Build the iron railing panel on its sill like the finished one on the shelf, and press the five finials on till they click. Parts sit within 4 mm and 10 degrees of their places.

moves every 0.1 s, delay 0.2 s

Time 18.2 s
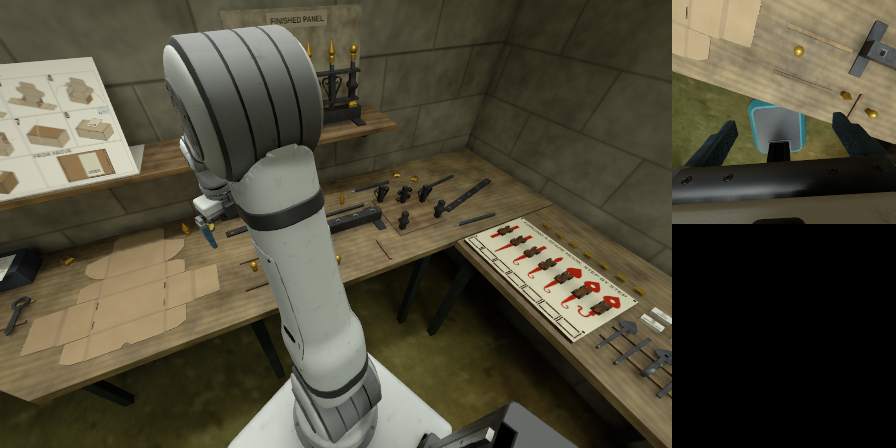C544 R435623363500600499567500574110e484518298

hold
B500500504
B500500513
B500500528
R500500499 B500500545
R499500499 B500501561
R499500499 B500501575
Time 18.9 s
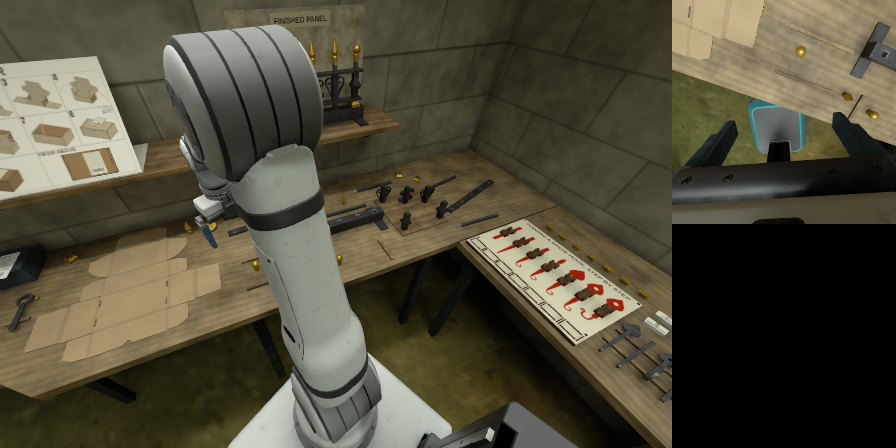C544 R435623363500600499567501574110e484518298

B501501587
B501502597
R500499499 B501503604
R498500499 B501504606
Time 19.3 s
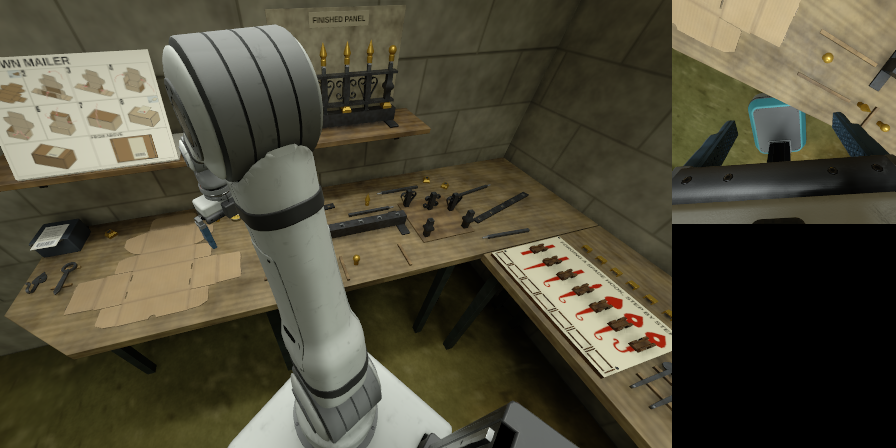C544 R435623362500600499567501574110e484518298

R499500500500499500500 B500505607
B501507602
B501509594
B500508587
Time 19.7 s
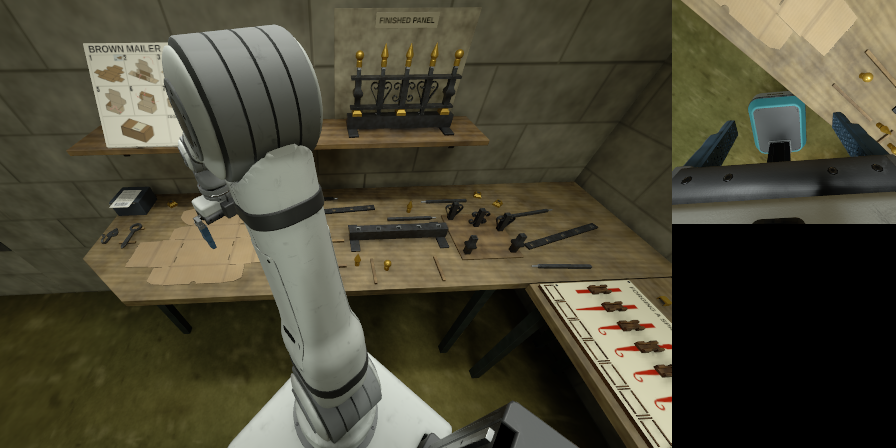C544 R434623362500600499567501575110e483518298

R503499500 B501510574
B502512556
R499501501 B500512538
R503500501500501500500
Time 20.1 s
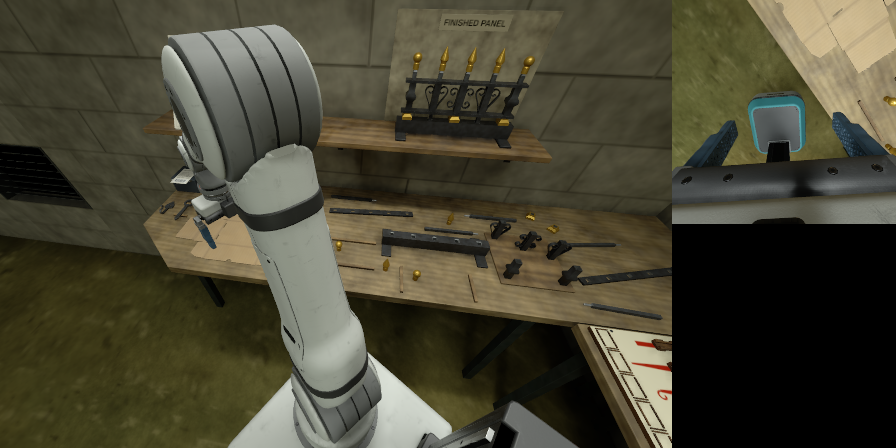C544 R434623362500600499566501575110e483518298

R502500501 B503513510
B510514506
B518513498
B525512487
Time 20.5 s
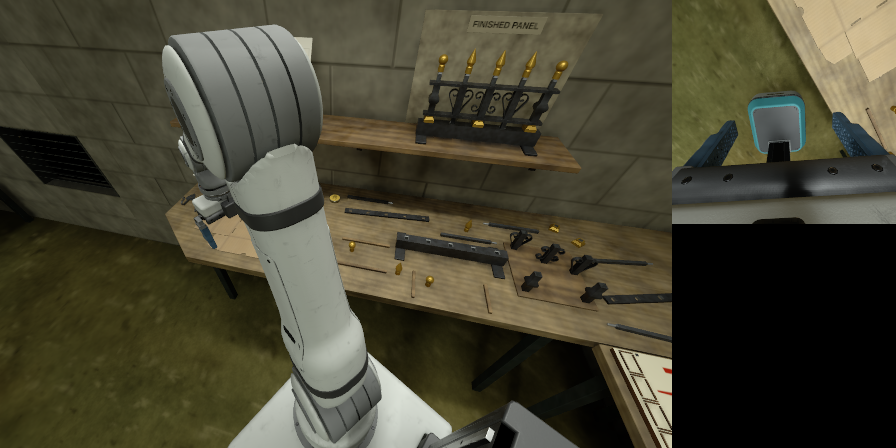C544 R435623362500600499567500574110e483518298

B531511483
R500500501 B537511482
B542510482
B545509482
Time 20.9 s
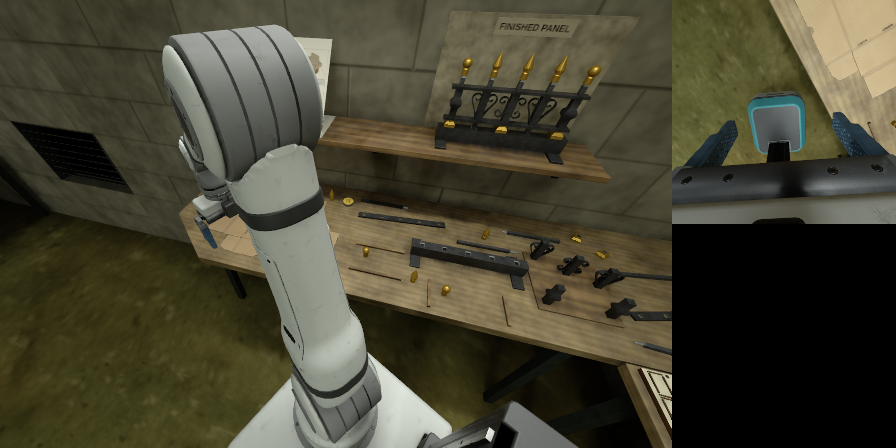C544 R435623362500600500567500574110e483518298

B546509482
B546508482
B545507482
B543507482
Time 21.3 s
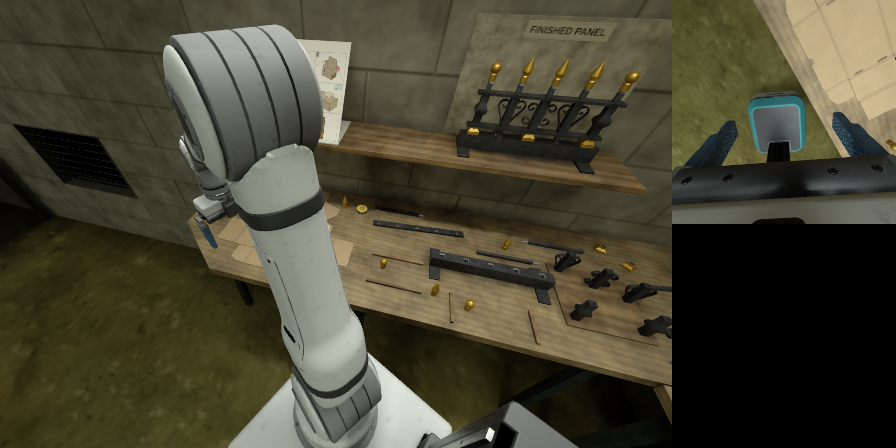C544 R435623363500600499567500574110e484518298

B539506482
B534506482
B527506482
B520506481
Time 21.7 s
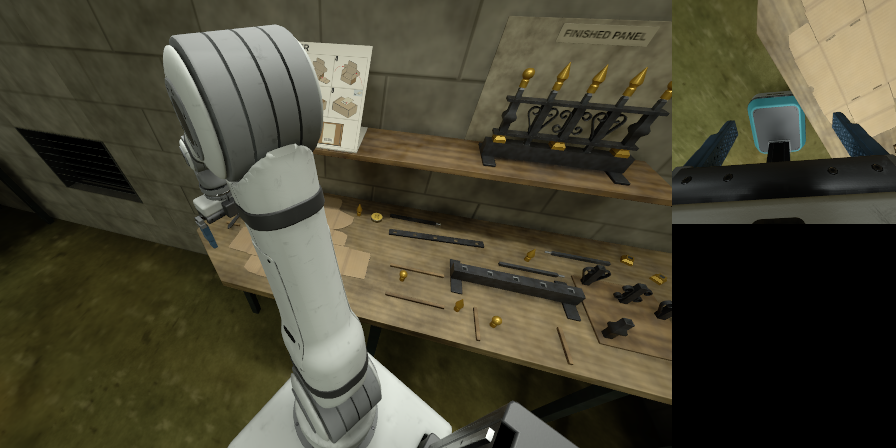C544 R435623362500600499567500574110e484518298

B512506481
hold
hold
hold
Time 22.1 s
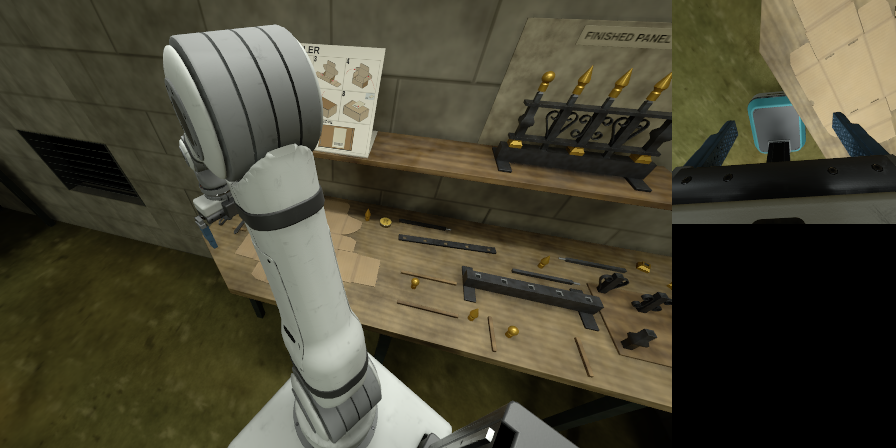C544 R435623362500600499567500574110e484518298

hold
hold
hold
hold
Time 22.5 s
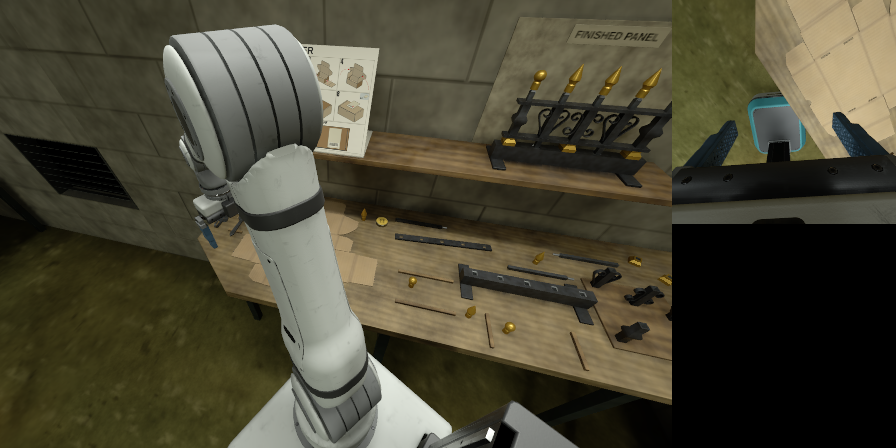C544 R435623362500600499567500574110e484518298

hold
R500500501500500500460 B500500500
R500503505500500501460
R498507513501500502460
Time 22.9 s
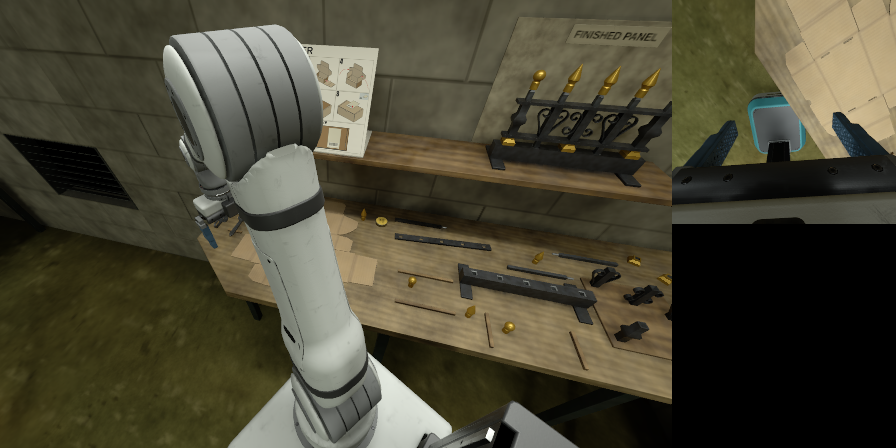C544 R435623363500600499567500574110e484518298

R498512524502501504460
R497518535503501506460
R495525548505501507465
R494529555506502508500
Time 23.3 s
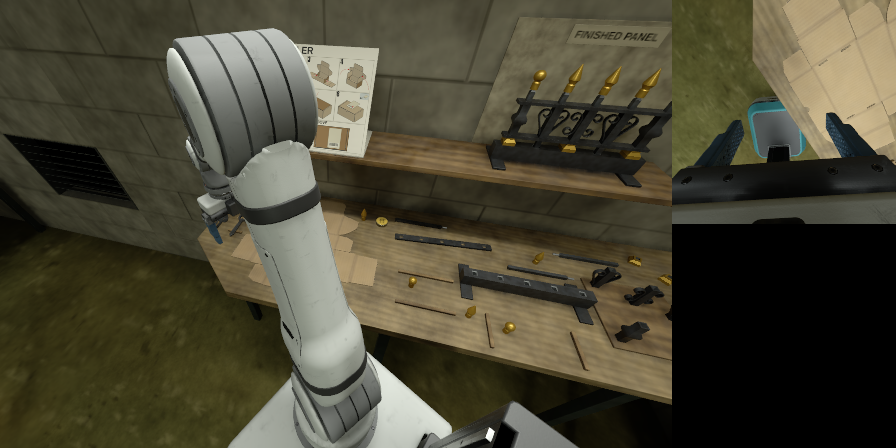C544 R434626368497600501567501574091e482519302

R495529558507502509500
R495530560508502509500
R495530560509503509500
R495530560509504508500
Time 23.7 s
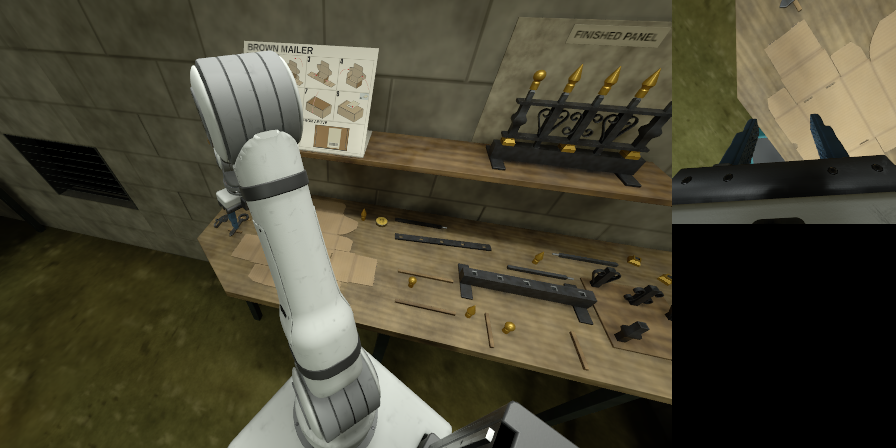C544 R432636387487599507569504572059e478526318

R496530560509504508500
R496530560509505508500
R496530560510506507500
R496530560511506507500
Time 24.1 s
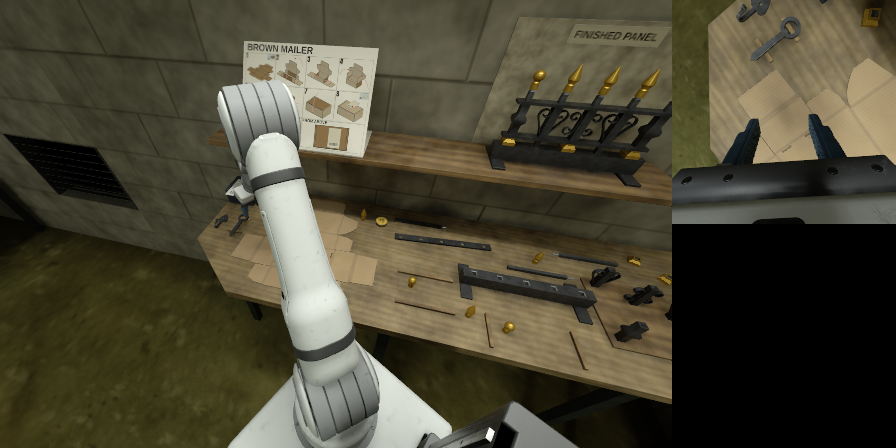C544 R430651416475594521572504569056e475539336

R497530560511506507500
R497530561511506507500
R498530560511507506500
R498530557511507505500
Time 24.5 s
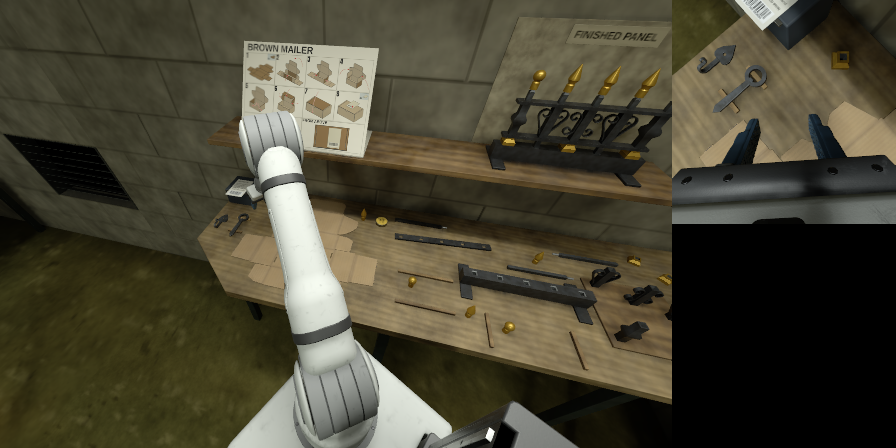C544 R428664442468588536577503563056e473555351

R500527550509505504500
R501523541507503503500
R502516527504502502500
R501510514
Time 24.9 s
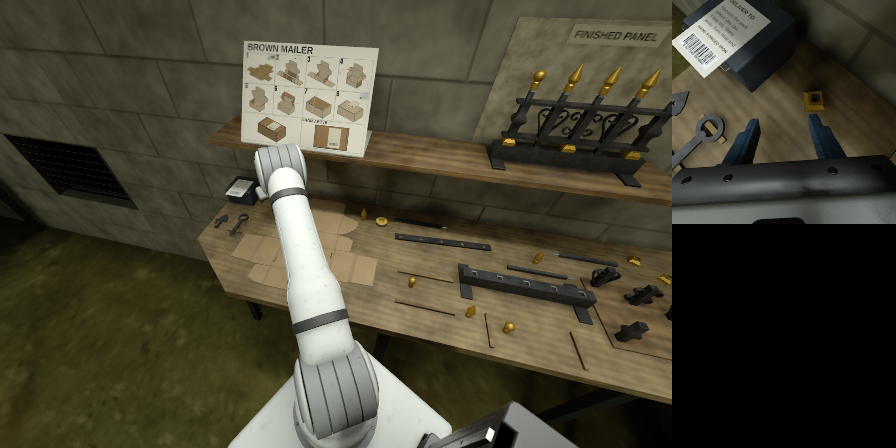C544 R428677465466579551583500556056e473577363

R500504506
hold
hold
hold
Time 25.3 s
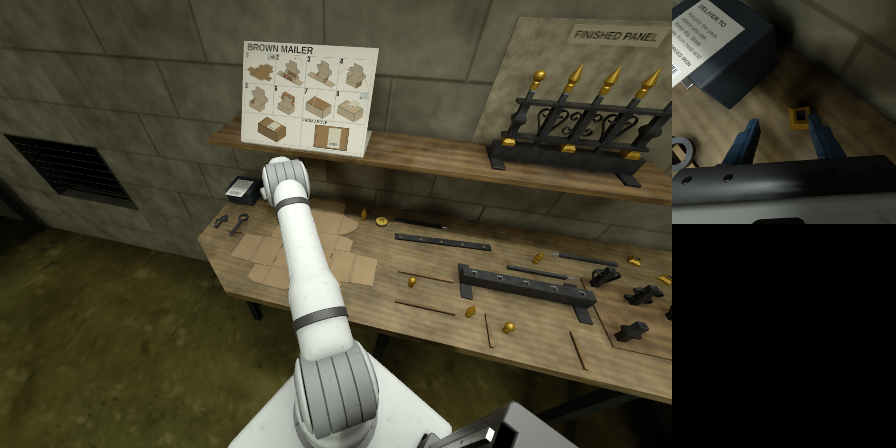C544 R429683473465577554584500555056e473586367

hold
R503501505
R506502510
R508504513
R507506513500500501500
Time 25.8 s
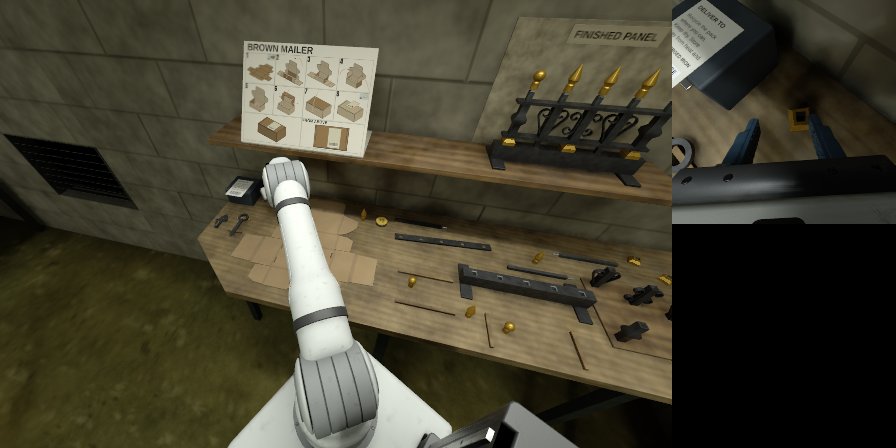C544 R429683474465577554584500555056e473587368

R503511510
R499516506500500500484
R497515504
R498510503
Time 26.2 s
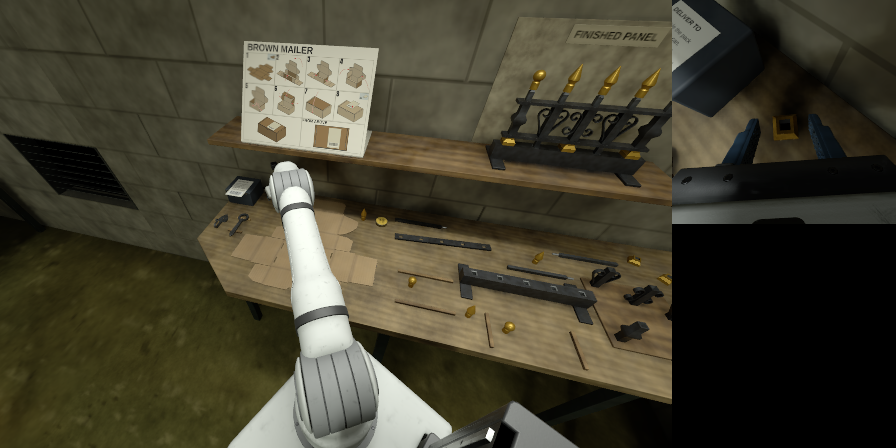C544 R431686479464577554584500555056e475595370

hold
R500501500
R500500500500500500460
hold
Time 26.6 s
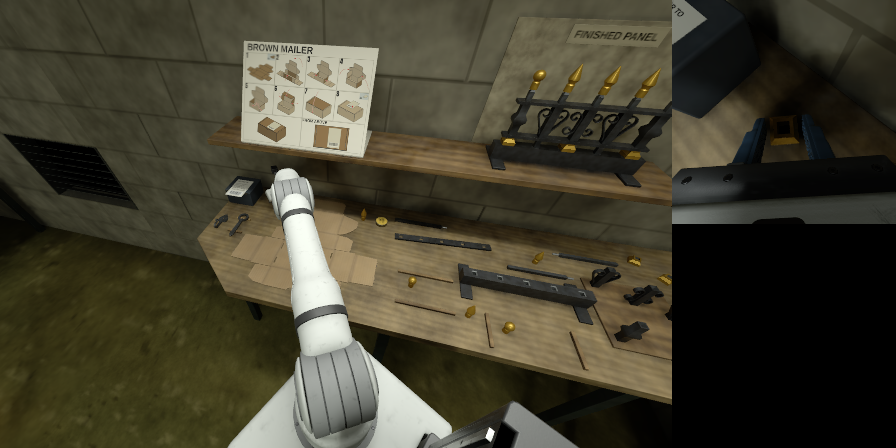C544 R431691480465577554584500555039e474600371

hold
hold
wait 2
R500494499
R502488498
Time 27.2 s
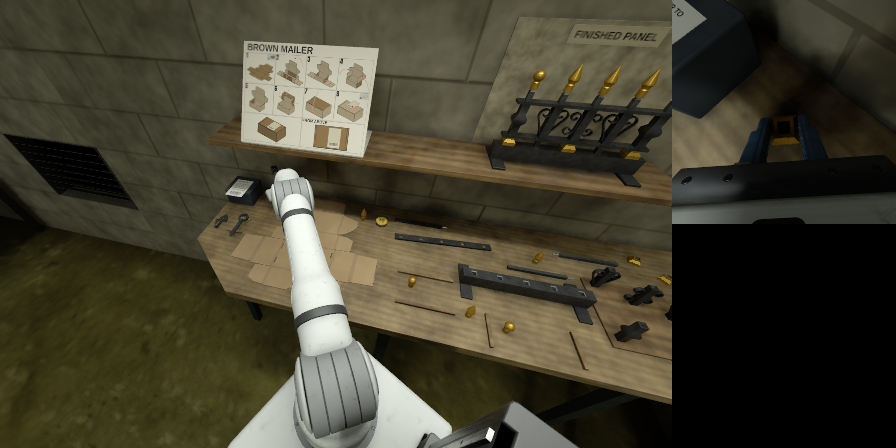C544 R431691480465577554584500555031e474600371

R507483496500503501500
R515482492499506501500
R527482485499510501500
R539483479499514501500
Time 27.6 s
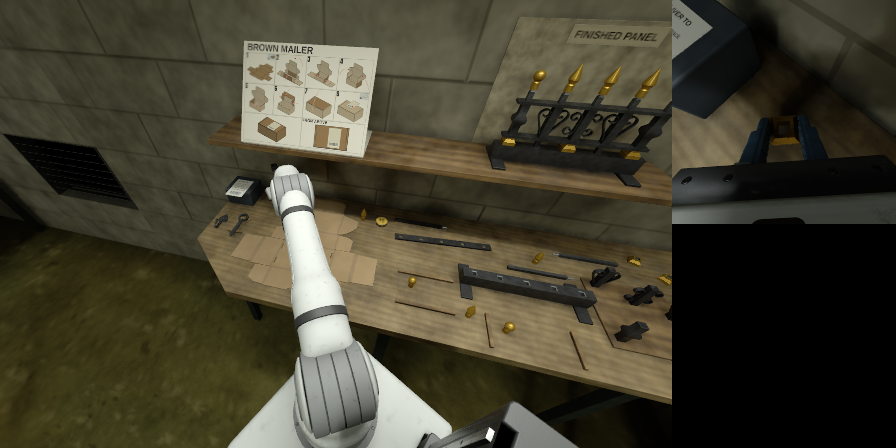C544 R432687480465577554585501553031e475595370

R549485473498517502500
R556486469497519502500
R559489467496520502500
R560491466496520503500
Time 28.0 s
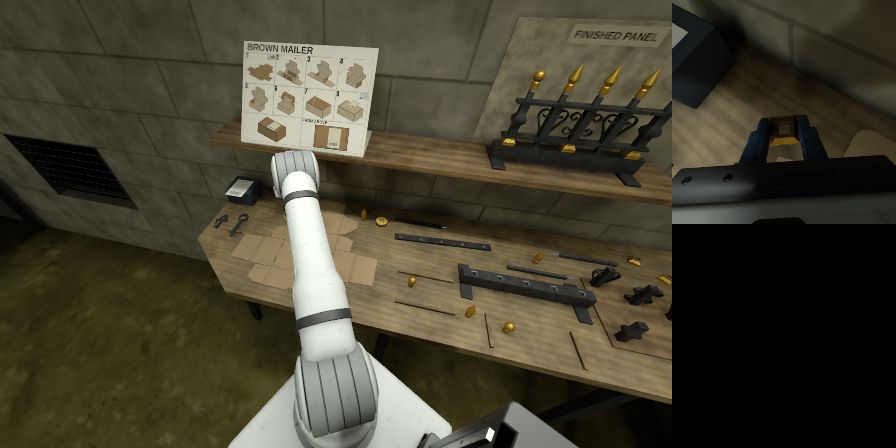C544 R447680472474577559593503536031e480577366

R561494466496520503500
R561495465496521503500
R561496464496521502500
R562497464496522502500
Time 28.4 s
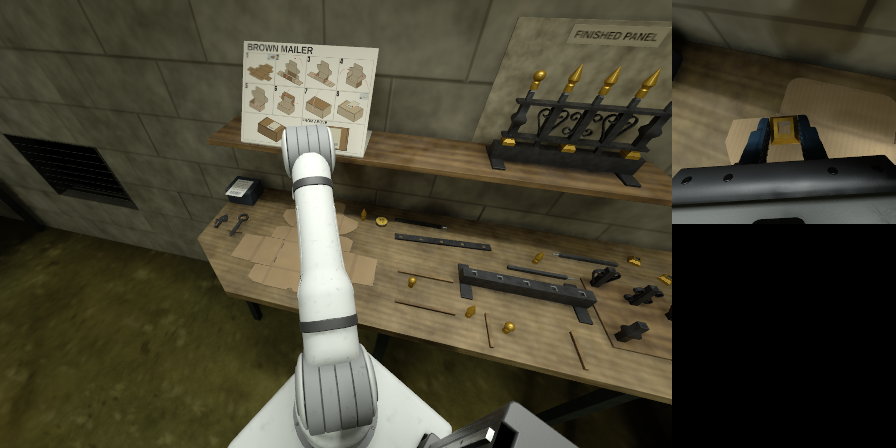C544 R472675458489580560599508507031e489561359

R562497465497522501500
R561497465497522501500
R560497464497523501500
R560497464497523500500
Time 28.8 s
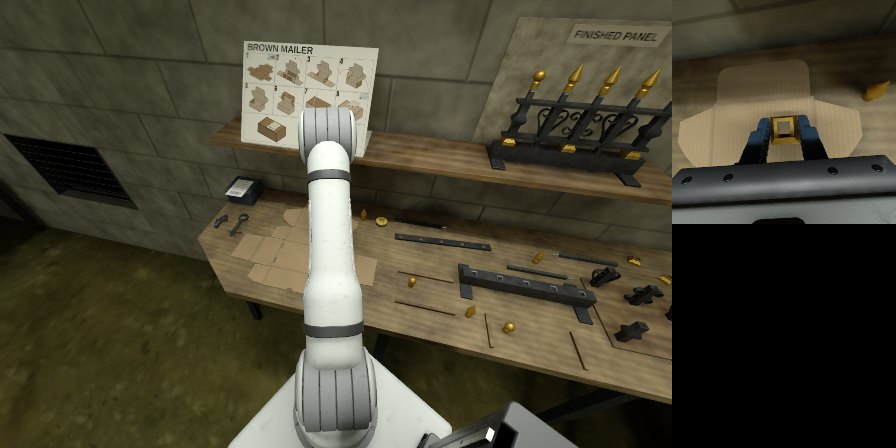C544 R498673444505582557596511475031e498551353

R560497464498523500500
R560496464498523500500
R561495464498524499500
R560495464499524498500
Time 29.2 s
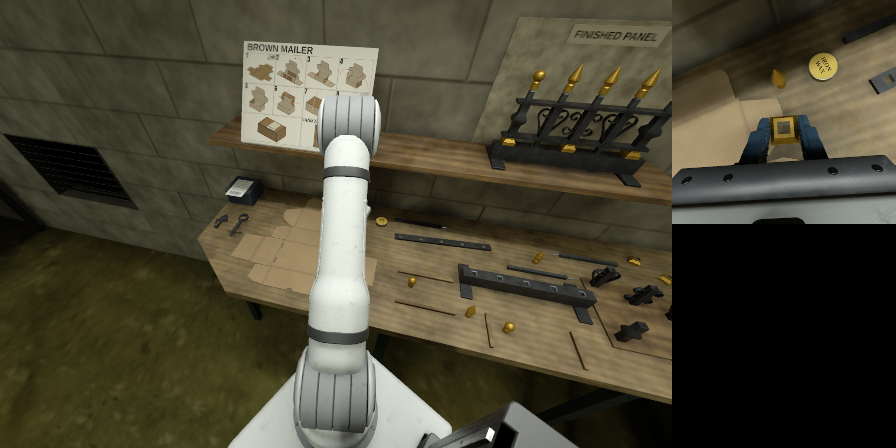C544 R524672429522584549583510445031e507545347

R559495464499524498500
R560495463499524498500
R560494463499523497500
R559493463499523497500
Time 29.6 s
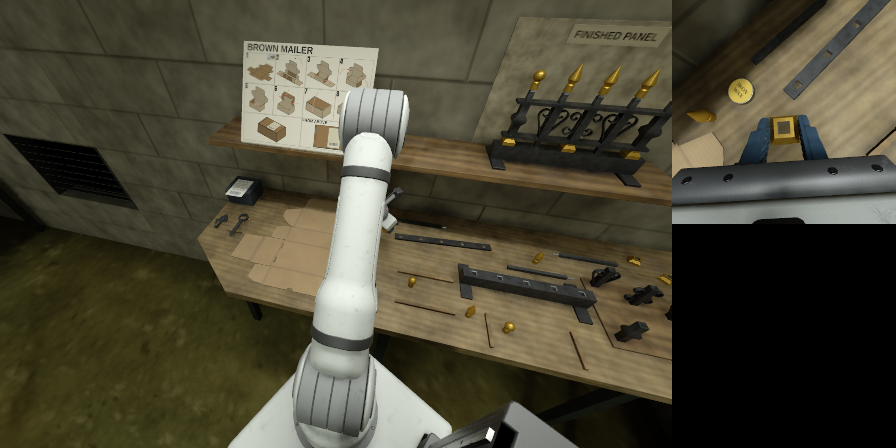C544 R546670415537585539563508422031e516541342

R558494462499523497500
R559494462498523496500
R559494462498523495500
R558495462498523495500
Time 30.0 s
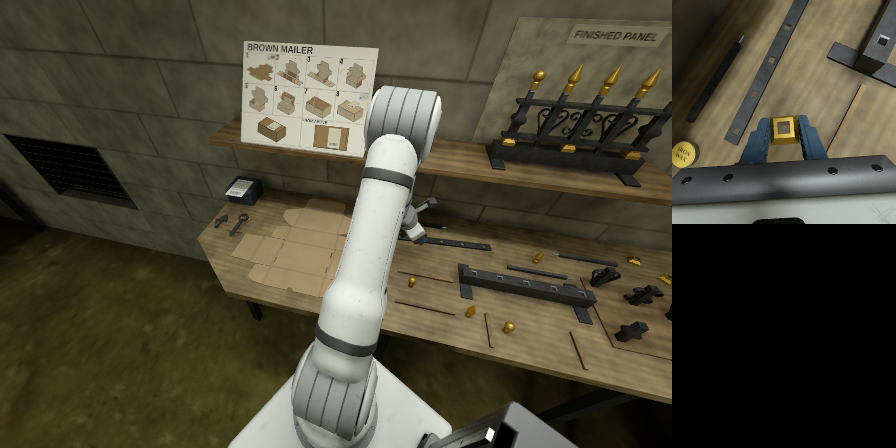C544 R572667399550584522533505406031e526540337

R557497462498522495500
R554500464498521495500
R545505470498517495500
R535510477499513496500
